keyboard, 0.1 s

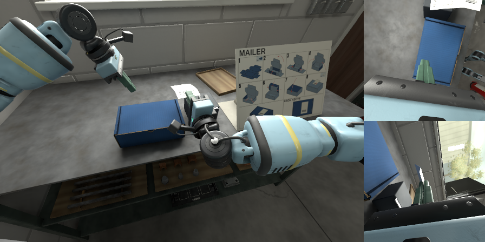R 24 262 386, -27 -7 96, 3 -100 -7, 0. L -174 260 429, 34 92 17, 21 10 -97, 0. Base. Head 6 44. Camera 428, 0 70 71, 100 0 0

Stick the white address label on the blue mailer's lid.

R> a24 f3 s3 k2 e1 L> d12 w4
